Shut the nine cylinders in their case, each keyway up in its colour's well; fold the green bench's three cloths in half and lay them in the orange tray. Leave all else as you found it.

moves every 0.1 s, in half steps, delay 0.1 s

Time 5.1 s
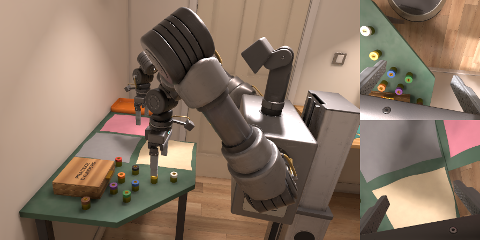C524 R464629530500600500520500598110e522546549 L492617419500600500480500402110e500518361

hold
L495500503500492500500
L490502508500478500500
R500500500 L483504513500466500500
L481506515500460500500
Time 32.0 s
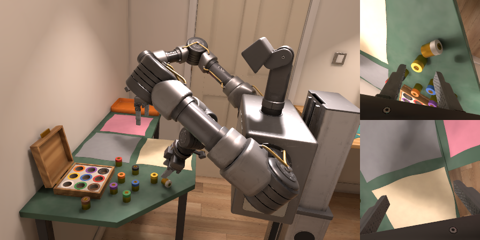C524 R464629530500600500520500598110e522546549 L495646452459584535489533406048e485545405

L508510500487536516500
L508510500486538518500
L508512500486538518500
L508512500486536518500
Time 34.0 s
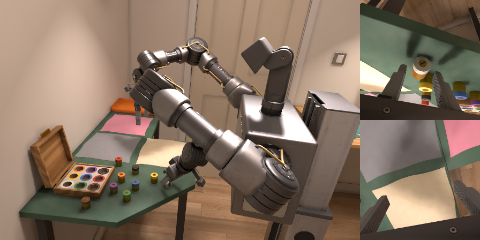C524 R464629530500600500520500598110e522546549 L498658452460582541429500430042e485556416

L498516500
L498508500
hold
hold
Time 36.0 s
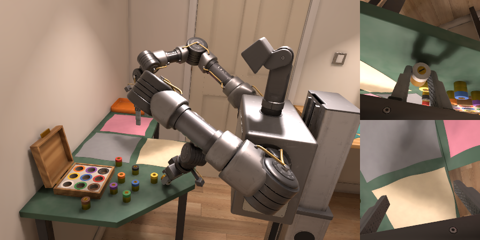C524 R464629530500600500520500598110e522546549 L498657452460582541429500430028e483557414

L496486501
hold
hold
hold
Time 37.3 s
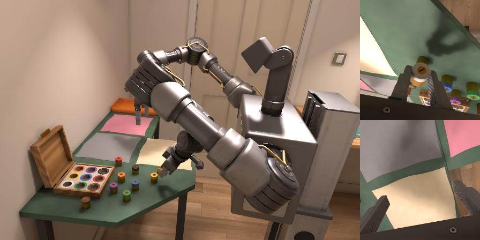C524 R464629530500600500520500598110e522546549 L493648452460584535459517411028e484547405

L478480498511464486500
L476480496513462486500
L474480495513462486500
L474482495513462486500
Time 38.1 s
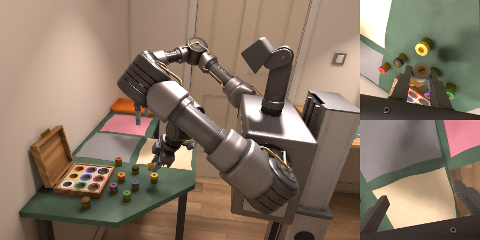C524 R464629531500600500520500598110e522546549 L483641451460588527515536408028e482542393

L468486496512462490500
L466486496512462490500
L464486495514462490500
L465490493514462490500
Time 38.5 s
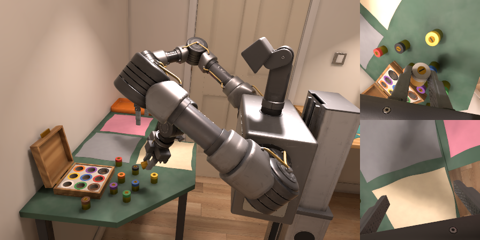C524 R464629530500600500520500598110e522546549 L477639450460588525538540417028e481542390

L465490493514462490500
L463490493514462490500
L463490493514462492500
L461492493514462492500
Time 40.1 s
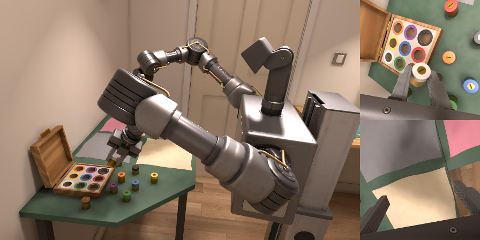C524 R464629530500600500520500598110e522546549 L446635445449584519586550511028e474549379

L459500492521464506500
L460502495523466506500
L460500495523466506500
L463504493523466508500
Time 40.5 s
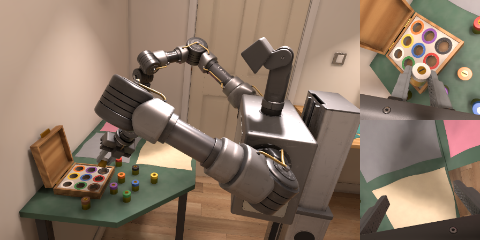C524 R464629531500600500520500598110e522546549 L437635444441579518577548541028e472553378

L461502493525466509500
L463504493525468509500
L462504495525468507500
L463506493527468507500e493516505
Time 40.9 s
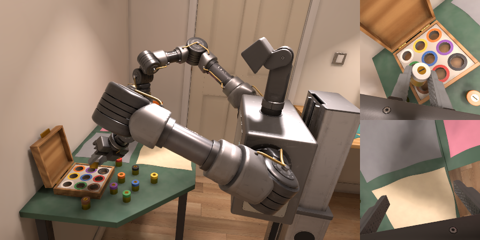C524 R464629531500600500520500598110e522546549 L430636443434574516565544562028e471556378

L465506493527470509500
L465506493527470509500
L468506496525472507500
L480506496517480505500
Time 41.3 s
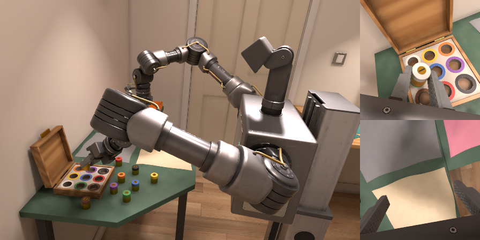C524 R464629530500600500520500598110e522546549 L423637442427567514548534581028e469560379

L492502499
hold
hold
hold
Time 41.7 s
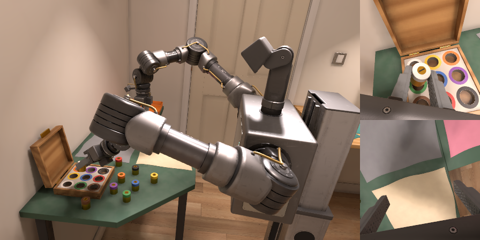C524 R464629530500600500520500598110e522546549 L420638441425565513539529587028e469562380

L488502498510488502500
L476508496522478504500
L471512494529470506500
L471514492529470508500
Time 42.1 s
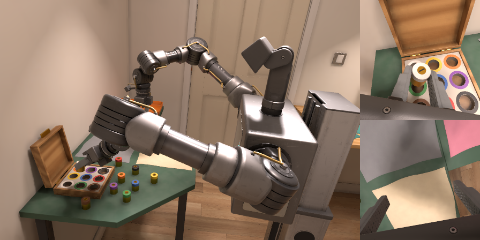C524 R464629531500600500520500598110e522546549 L417639441423563511531521593028e468565380

L472512495529470506500
L472516495528472505500
L467530494522480504500
L461546493512488502500
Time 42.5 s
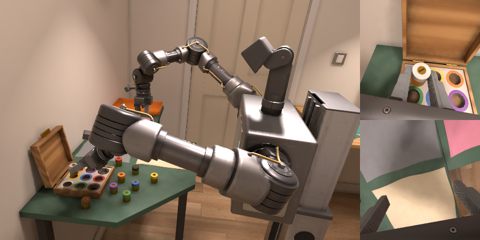C524 R464629530500600500520500598110e522546549 L412641440419558508513505599028e467570382

L467550494
L478544496
L492526499
hold
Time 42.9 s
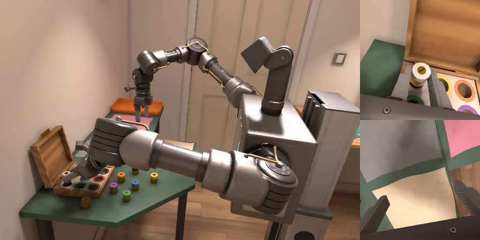C524 R463629530500600500520500598110e522546549 L406650439418557506508500600028e465578381

hold
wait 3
L500500500
L500502500
L500506500
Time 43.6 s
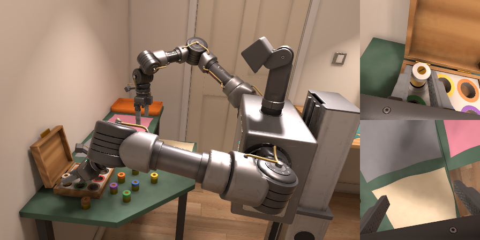C524 R464629530500600500520500598110e522546549 L406652439418557506508500600028e465579381

L500506500
L500506500
L500506500
L502508500
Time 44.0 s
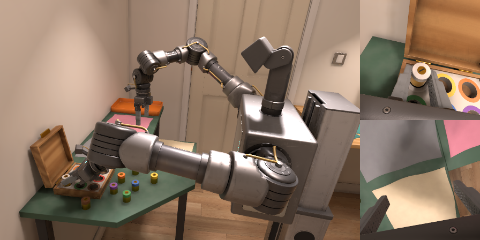C524 R464629530500600500520500598110e522546549 L406653439418557506508500600028e465579381

L500508500
L500506500
L500504500
hold
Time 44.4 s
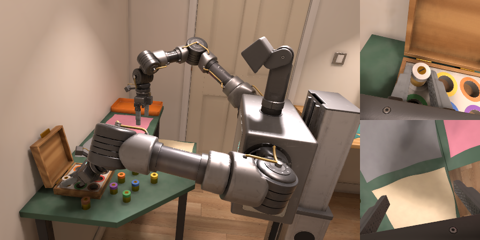C524 R464629530500600500520500598110e522546549 L406654439418557506508501600028e465581382

hold
hold
L500500500502500500510
L500500500502500500506
hold
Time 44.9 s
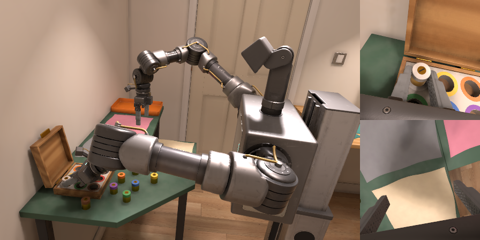C524 R464629530500600500520500598110e522546549 L406655439418557507508500600028e465581382

hold
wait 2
L506484499e501486504
L512470500e505470505
L528456505498500498500e507464507
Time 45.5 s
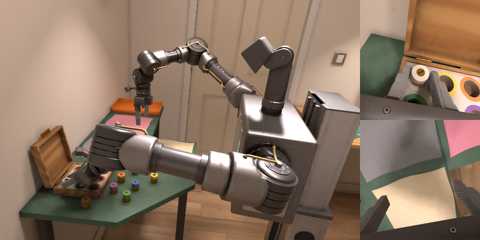C524 R464629530500600500520500598110e522546549 L406654439418557507508500600034e465580381

L545454511499502496503e508462510
L566456517496506489500
L584462520495512483503e515442507
L598468523494514478500e525424521
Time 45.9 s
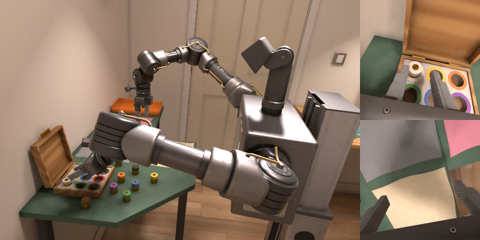C524 R464629530500600500520500598110e522546549 L414646441420560508510500599037e466573383

L605476524496514479503e533416531
L609484527496512479500e537420540
L609492527494512478503e537432540
L609498527494512478500e533450539
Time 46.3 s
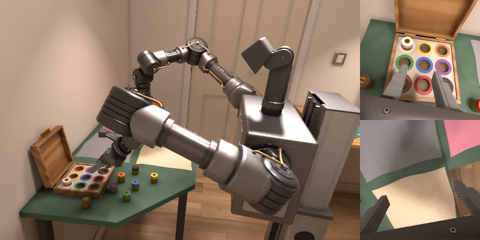C524 R464629530500600500520500598110e522546549 L433641445430570513519501598042e472558388

L611504527494512478500e526468535
L611510527496512479500e522476535
L611514525496512479500e531468540
L609522525494512478500e531474542
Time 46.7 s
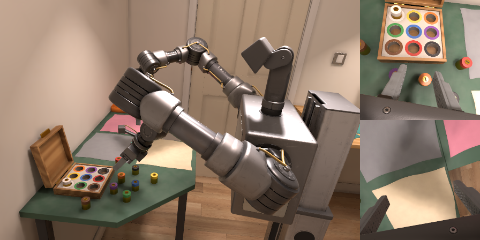C524 R464629530500600500520500598110e522546549 L454641451441579515527502596045e477550395

L605530524494514478500e523492541
L595540524495512481500e514512545
L584550520499508486500
L563554514
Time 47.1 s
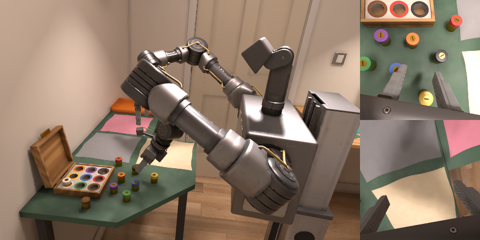C524 R464629531500600500520500598110e522546549 L474646455453587517535501594045e482548403

L543552510
L521544506
L510534502e493538517
L502518498e491526504
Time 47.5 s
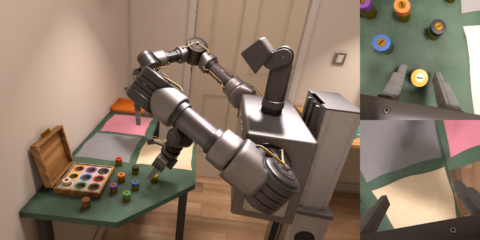C524 R464629531500600500520500598110e522546549 L484656458456588517537500593045e483555412

hold
hold
L500500500500500500460
L500500500500500500460
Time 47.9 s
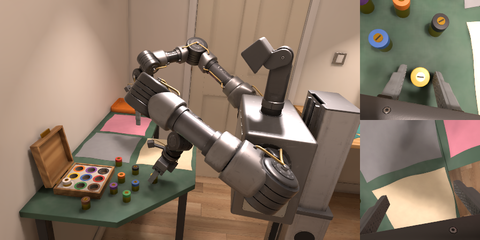C524 R464629530500600500520500598110e522546549 L484659457456588518537500593045e482558413

L500500500500500500460
hold
L500500500500500500470
hold
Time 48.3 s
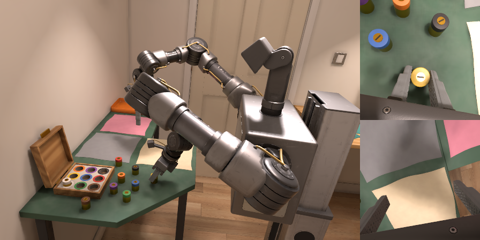C524 R464629530500600500520500598110e522546549 L484659457456588517537500593028e482558413

hold
hold
L498492500
L496482499
L490468498
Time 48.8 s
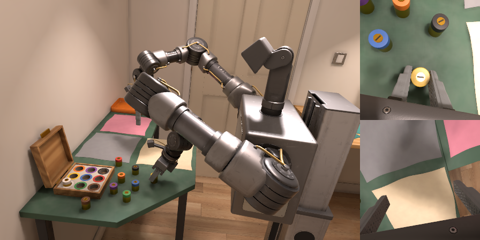C524 R464629531500600500520500598110e522546549 L484658457456588517537500593028e482557412

L482460499
L466456498500498500500
L450454497500494500500
L432456495500492500500
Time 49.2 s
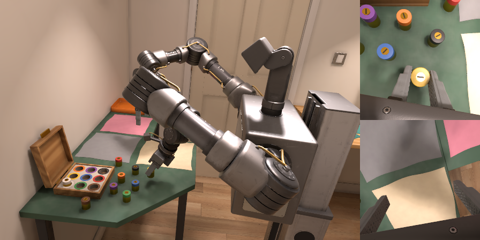C524 R464629530500600500520500598110e522546549 L479651457456588517536500593028e481553408

L418460493500490500500
L408466493500488502500
L402472492500488502500
L402480492500488500500e488502469
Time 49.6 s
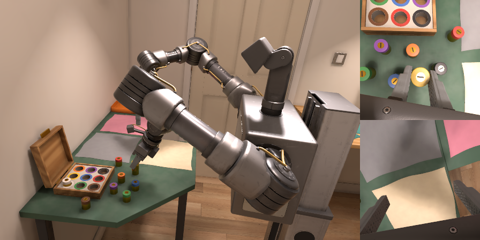C524 R464629530500600500520500598110e522546549 L463644456455588513529500596028e479551398

L398484491500488500500e488506475
L398490491500490502500e489512484
L400494493502490502500e488518490
L400498493502490502500e488522498
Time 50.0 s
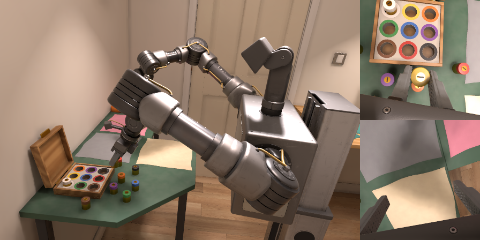C524 R464629530500600500520500598110e522546549 L443641454454588510522501598028e476552394

L398502493502488500500e489526504
L400508491500488500500
L404514492500488500500
L412518493500488502500
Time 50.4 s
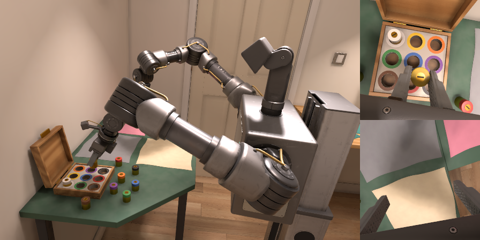C524 R464629530500600500520500598110e522546549 L424642453454589507514500599028e474557394

L422524495500488502500
L438528496
L455532500
L474530499
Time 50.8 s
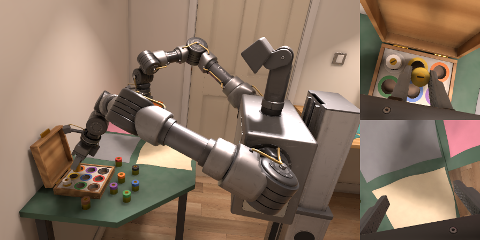C524 R464629531500600500520500598110e522546549 L409647452453588503508500600028e473566400

L488528500
L496516501
hold
hold
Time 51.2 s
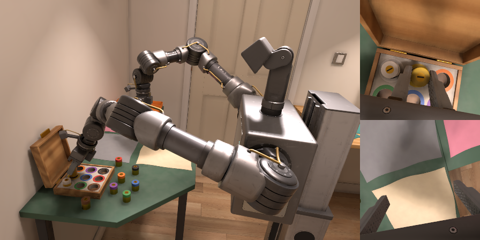C524 R464629530500600500520500598110e522546549 L406652452453588504508500600028e472571401

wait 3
L500500498
L501502496
L501504496
L500506498
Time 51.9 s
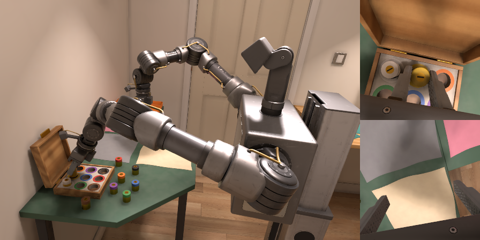C524 R464629530500600500520500598110e522546549 L406652451453588504508500600028e472571401

L500508500
L502510500
L502510500
L500510500
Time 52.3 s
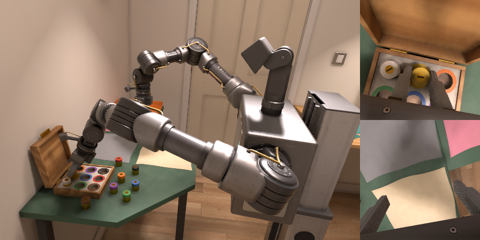C524 R464629531500600500520500598110e522546549 L406654451453588504508500600028e471572401

L500508500
L500506500
hold
hold
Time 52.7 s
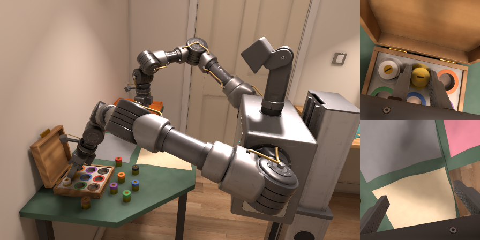C524 R464629530500600500520500598110e522546549 L406656451453588504508500600028e471573401

hold
L502500500500500500510
L502500500500500500506
hold
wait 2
